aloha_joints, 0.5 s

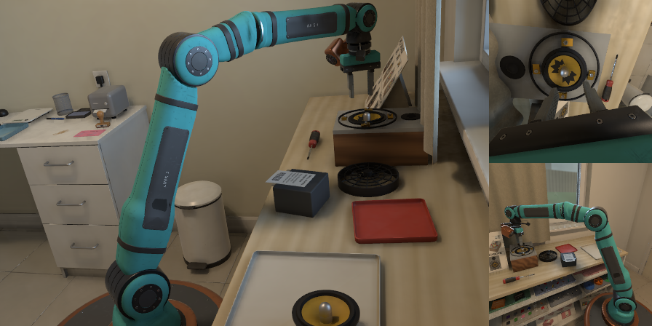R joints -49 21 74 0 85 -61, 586 610 202, -1 0 -100, -94 -35 0, 47. Camera 740 -870 641, -33 86 -39, 94 30 -13
[-0.860, 0.359, 1.294, 0.004, 1.486, -1.070, 0.42]

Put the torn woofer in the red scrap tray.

[-0.838, 0.367, 1.274, -0.003, 1.501, -1.111, 0.42]
